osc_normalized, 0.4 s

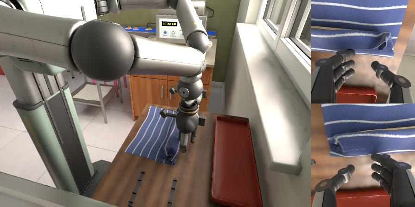R 534 -19 43, 1 1 -100, -4 100 1, 34, tips 0 -27 145, 23 25 147, 0 25 147, -23 25 147. L 520 152 44, 0 0 -100, -6 100 0, 34, tips 0 27 145, 23 -25 147, 0 -25 146, -23 -25 147. Base. Camera 609 -531 557, -28 78 -55, 94 33 -2

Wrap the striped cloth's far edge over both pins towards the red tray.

[-0.231, -0.012, 0.011, 0.000, 0.000, 0.000, 0.45, 0.000, 0.000, 0.000, 0.000, 0.000, 0.000, 0.000, 0.000, 0.000, 0.000, 0.000, 0.000, -0.235, -0.012, 0.010, 0.000, 0.000, 0.000, 0.44, 0.000, 0.000, 0.000, 0.000, 0.000, 0.000, 0.000, 0.000, 0.000, 0.000, 0.000, 0.000, 0.000, 0.000, 0.000]
